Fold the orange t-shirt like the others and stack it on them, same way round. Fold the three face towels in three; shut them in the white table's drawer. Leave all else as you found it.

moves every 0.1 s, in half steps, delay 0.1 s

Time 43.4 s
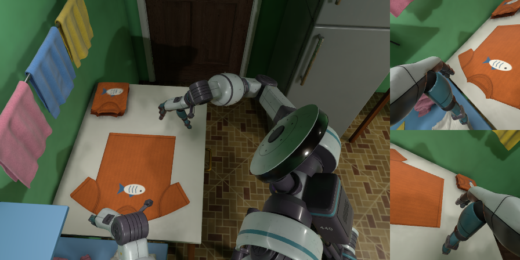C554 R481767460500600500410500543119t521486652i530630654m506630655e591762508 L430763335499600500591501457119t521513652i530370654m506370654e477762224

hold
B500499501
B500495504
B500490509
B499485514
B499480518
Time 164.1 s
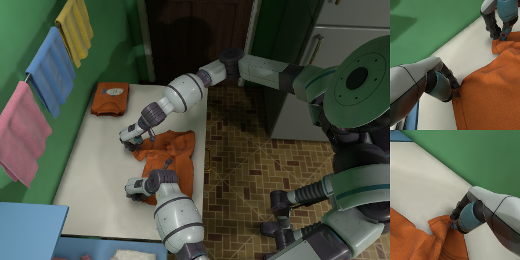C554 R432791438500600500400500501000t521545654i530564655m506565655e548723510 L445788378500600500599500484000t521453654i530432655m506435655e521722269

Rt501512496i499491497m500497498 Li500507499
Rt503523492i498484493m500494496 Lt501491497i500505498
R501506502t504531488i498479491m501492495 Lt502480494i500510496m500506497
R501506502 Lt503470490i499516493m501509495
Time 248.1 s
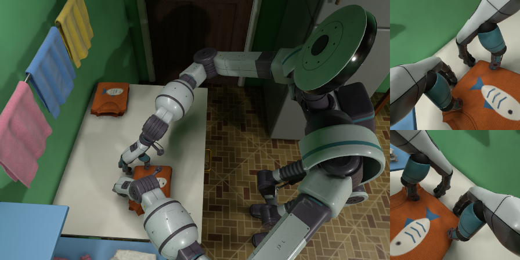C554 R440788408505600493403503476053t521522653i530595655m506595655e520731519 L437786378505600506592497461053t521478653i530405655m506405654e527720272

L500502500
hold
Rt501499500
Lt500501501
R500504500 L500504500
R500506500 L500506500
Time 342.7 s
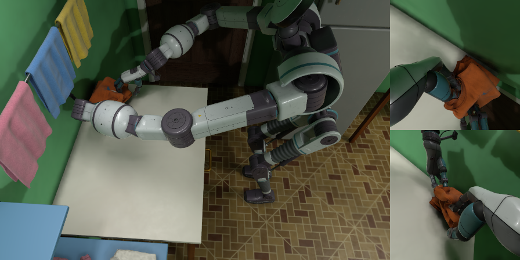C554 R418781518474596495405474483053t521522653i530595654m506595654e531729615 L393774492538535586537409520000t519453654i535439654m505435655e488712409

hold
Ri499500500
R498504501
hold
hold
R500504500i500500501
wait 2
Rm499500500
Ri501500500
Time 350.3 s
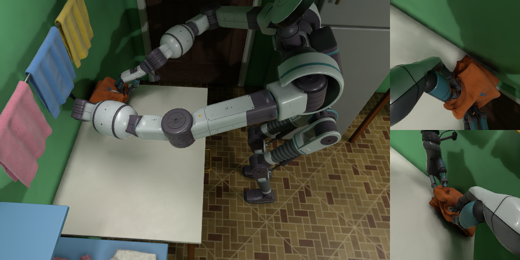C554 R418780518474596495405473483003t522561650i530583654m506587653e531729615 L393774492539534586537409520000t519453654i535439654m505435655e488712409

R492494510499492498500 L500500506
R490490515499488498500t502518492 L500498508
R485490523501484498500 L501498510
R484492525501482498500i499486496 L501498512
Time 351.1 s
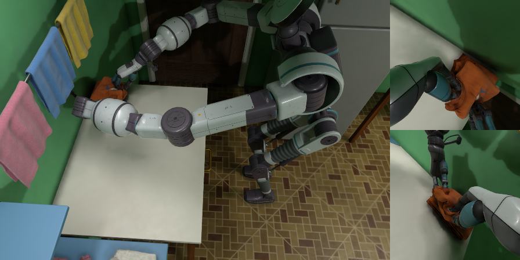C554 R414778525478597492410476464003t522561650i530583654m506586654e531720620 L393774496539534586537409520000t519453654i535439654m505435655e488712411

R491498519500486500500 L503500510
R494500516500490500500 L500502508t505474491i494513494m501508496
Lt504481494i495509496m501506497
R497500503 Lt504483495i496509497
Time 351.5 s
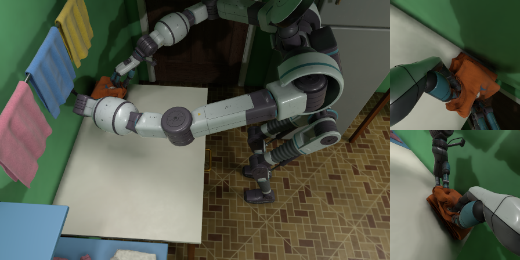C554 R412778529479597490414477455003t523561651i530582654m506586654e531717621 L393774498538535586537409520000t518453654i531438655m505435655e488712411

hold
Lt506480494i498512495
L500500500t506482494i499510496
Lt506479494i499511496m500507497
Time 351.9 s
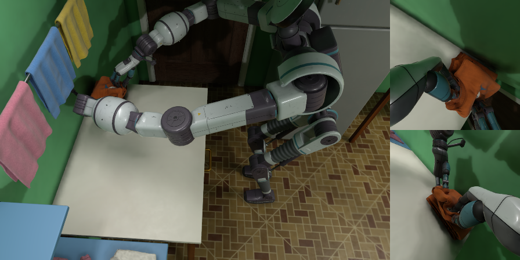C554 R412778529479597490414477455003t523561651i530582654m506586654e531717621 L393774498538535586537409520000t517454654i530439654m506435655e488712411

Lt506481494i499509496m500506497
Lt506481495i499509497
hold
hold
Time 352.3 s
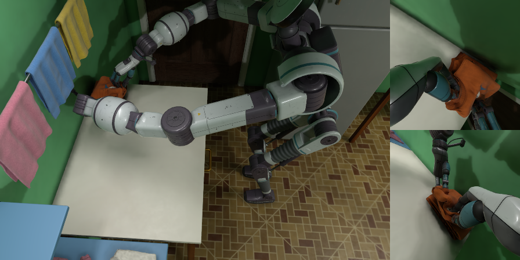C554 R412778529479597490414477455003t523561651i530582654m506586654e531717621 L393774498539535586537409520000t517454654i530437655m505435655e488712411

Lt506485496i499508497m501504498
L499500498t505494497i500499499m501497499
Lt505505499i500490501m500494498
Lt505509499i500486501m500494498
Lt503510500i500483501m500490500
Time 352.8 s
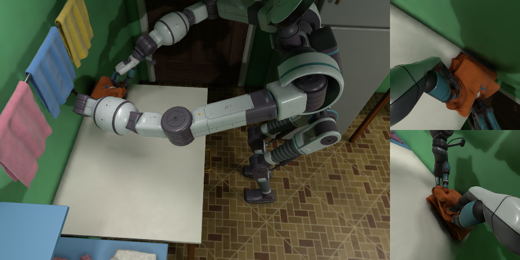C554 R412778529479597490414477455003t523561651i530582654m506586654e531717621 L394773498538535586537409520000t519454653i530434655m506433654e488712411

Lt501506500i500492499m500486502
Lt500502500i500498499m500485503
Li500502499m500485503
Lm500486503
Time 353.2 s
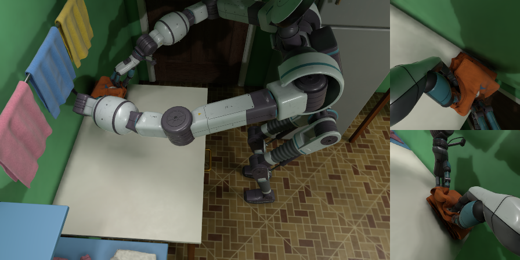C554 R412778529479597490414477455003t523561651i530582654m506586654e531717621 L394773498538535586537409520019t522463653i530421655m506426652e488711411

R498502501 L499506498m500487503
L499504496m499488504
Le499494496
L499504498t500497499i500502499m499496501
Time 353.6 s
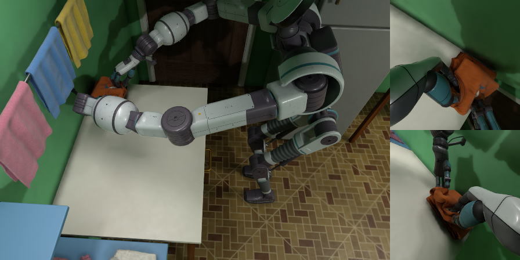C554 R412778529479597490414477455003t523561651i530582654m506586654e531717621 L394772498538535586537410520022t522463653i530422655m506420654e488710410

L499504498t500494499i500504499m500501499
L499504498t500493499i500505499m500502499
Lt501493498i500505499m500502499
Lm500501500
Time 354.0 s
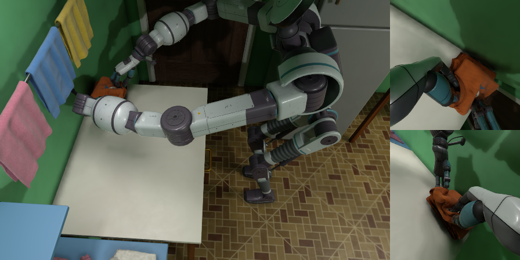C554 R412778529479597490414477455003t523561651i530582654m506586654e531717621 L393772497538535586537409520012t522457652i530426654m506422653e488710410

Lt500499500i500501500
Lt499503501i500498501m500499501
Lt499504502
hold
hold
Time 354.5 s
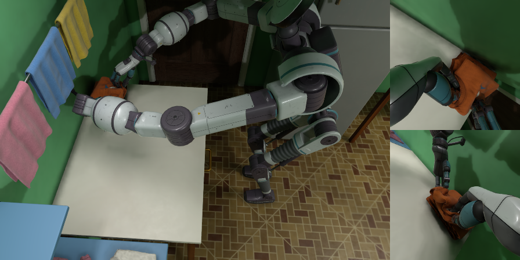C554 R412778529479597490414477455003t523561651i530582654m506586654e531717621 L393772497538535586537409520012t521457652i530426654m506422654e488710410

L501502502
Lt500501500
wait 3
R499500504 L501502498m500499501
R498500509 L500500494
R497500513500498500500 L498500486
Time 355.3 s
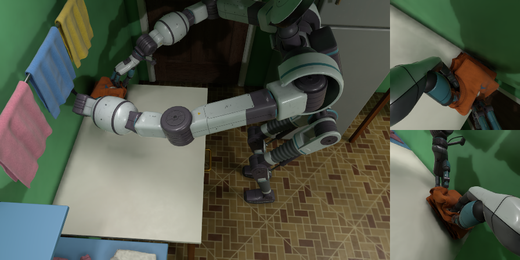C554 R412778529479597490414477455003t523561651i530582654m506586654e531717621 L393773497538535585537409520014t521459653i530426654m506423654e488710410

R497500513 L497498482
R496500516 L497498480t500504500i500496500
R496500516 L497498480i500496501
R496500518499498498500 L496498478
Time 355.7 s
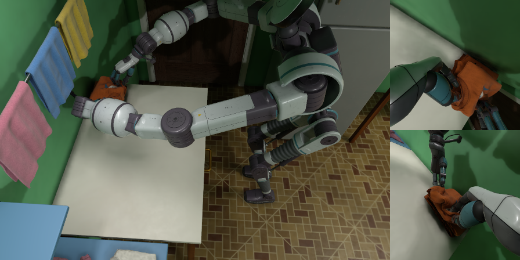C554 R411778532479597489414477455003t523561651i530582654m506586654e532716622 L393772494539535586537409520017t521461653i530424654m506422655e488710408

R497500519 L496496478
R494500518 L497498480
R496500516 L497498482
R497500513 L498498486
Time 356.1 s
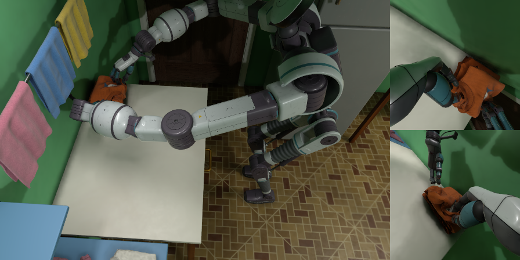C554 R410778536480597489414477454003t523561651i530582654m506586654e533715624 L392772489538535586537409520020t521463653i530422655m506422655e489710406

R499500511 L497498490
L499500496
R499500502
hold
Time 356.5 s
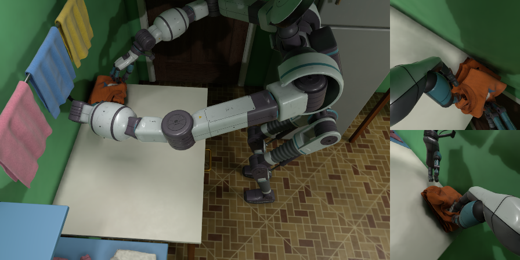C554 R410778538480597489414477454003t523561651i530582654m506586654e533715624 L392771488539534586537409520020t521463653i530422655m506422655e489710406

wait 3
L503498497499504504500t500502501i500498500m500498500
L507496494501510510500t500505501i500494500m500494500
L512492491502516516500t500508501i500491500m500492500
L516492490503520520500t500506500
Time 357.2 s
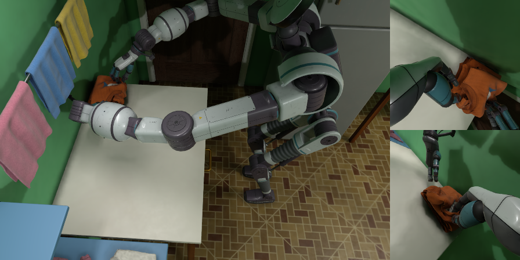C554 R410778538480597489414477454003t523561651i530582654m506586654e533715624 L393771487540536584541411519024t521465653i530420655m506420655e489710404

L516490490504522524500
L516490491505524526500
L517488493505526526500m500499500e510494466
Re498492501 L517488493503526526500
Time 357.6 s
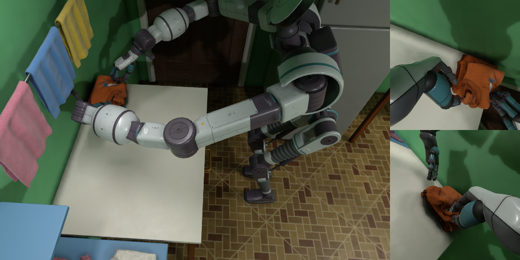C554 R410778538480597489414477454003t523561651i530582654m506586654e533715624 L396769485547541578557419509037t521470653i530413655m506414655e491710396

L515488494503524526500
L515490496504524524500
L512492499504526524500
L511490501505526526500
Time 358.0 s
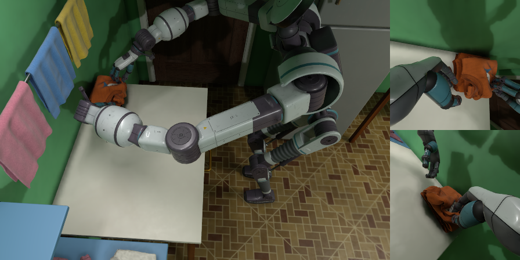C554 R410778538480597489414477454003t523561651i530582654m506586654e533714624 L400767483553550569573432493037t521470653i530413655m506413655e493710390

L511490501505524526500
L511490503505524526500
L512490505505526526500
L510488508505526526500
